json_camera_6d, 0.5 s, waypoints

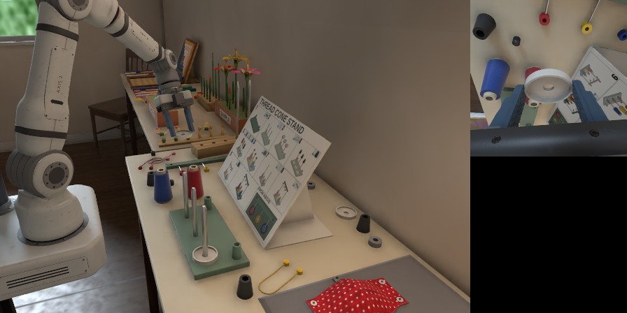R -169 -83 1173, 26 96 6, 80 -25 55, 57. Base. Camera 576, 1 -91 -41
{"arm": {"position": [-0.169, -0.083, 1.173], "rotation": [-0.544, 0.095, 0.834, 0.798, -0.248, 0.549], "gripper": 0.057}, "base": [0.000, 0.000, 0.000]}

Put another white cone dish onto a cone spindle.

{"arm": {"position": [-0.186, -0.054, 1.055], "rotation": [0.146, 0.029, 0.989, 0.986, 0.077, -0.148], "gripper": 0.052}, "base": [0.000, 0.000, 0.000]}
